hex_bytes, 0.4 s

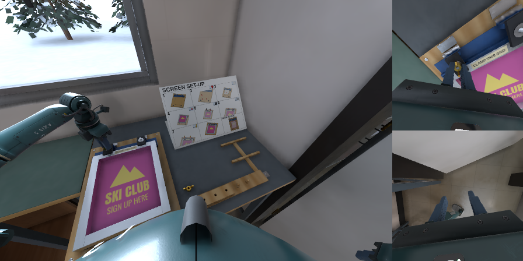R 489 515 8, 19 97 16, 64 1 -77, 50. L -388 435 369, 0 100 -1, 91 -1 -41, 16. Base. Head 0 43. Camera 507, 0 68 73, 100 0 0

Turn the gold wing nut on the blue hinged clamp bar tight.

8008008008008008008C9800800800800800800B64800800800800800
